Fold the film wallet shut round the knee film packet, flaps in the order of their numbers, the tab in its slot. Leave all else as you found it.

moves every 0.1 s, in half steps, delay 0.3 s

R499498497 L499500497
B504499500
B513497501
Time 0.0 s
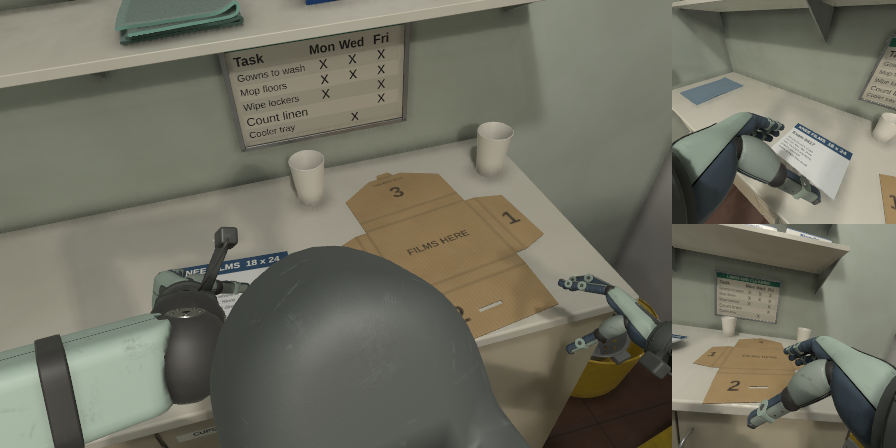C542 R577649360431564535515465592081t513490603i518589604m503590605r489590602e617654258 L449616355529567568594492468081t513510603i518411604m503410605r489410602e419558273

B526495502
L497502508 B539493502
B548491502
B552490503
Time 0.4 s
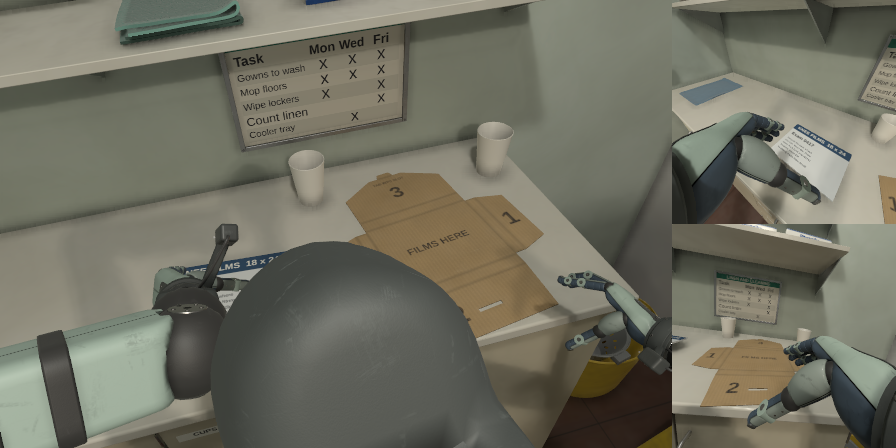C542 R577649362431563536515465592081t513490603i518589604m503590605r489590602e618654260 L449615357529567568594492468081t513510603i518411604m503410605r489410602e419558275

B553490503
B551490503
B545491502
B535493502
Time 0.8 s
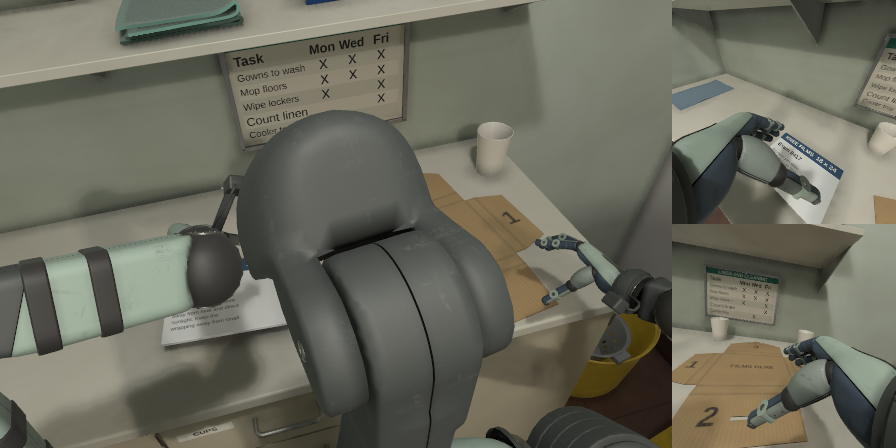C542 R575649385431564535514465593081t513490603i518589604m503590605r489590602e617654281 L447616380528568568595492469081t513510603i518411604m503410605r489410602e418559294

B523496501
B510498501
hold
hold
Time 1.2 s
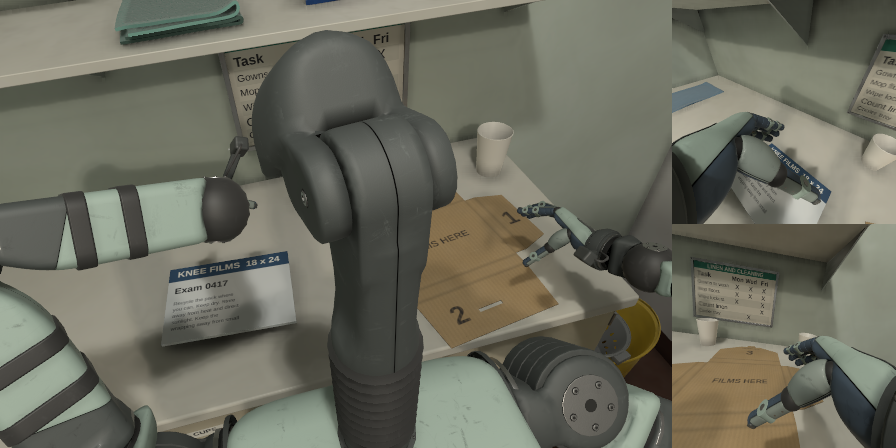C542 R574650404431564534514466593081t513490603i518589604m503590605r489590602e616654301 L446616398528568568595492470081t513510603i518411604m503410605r489410602e417558313

hold
hold
hold
hold
